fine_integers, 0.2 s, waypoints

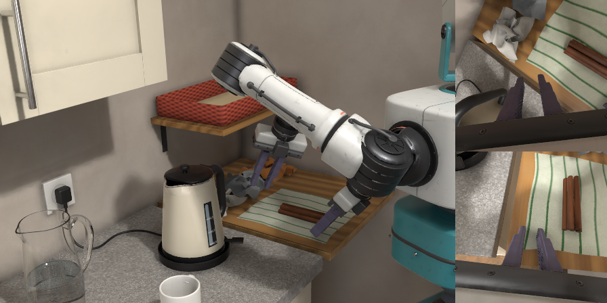R 408 70 31, 55 23 -80, 39 -92 0, 22. L 550 155 135, 43 14 -89, -37 -88 -32, 28. Base. Camera -550 855 672, 83 -45 -33, -49 -87 -4
40847,6964,3059,-28074,-5772,-9412,2246,54993,15536,13510,-27683,6375,-5775,2801,0,0,0

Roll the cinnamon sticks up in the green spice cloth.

40902,6955,3131,-28069,-5771,-9410,2246,57523,15242,10540,-28450,2268,-6667,2501,11,-2,8
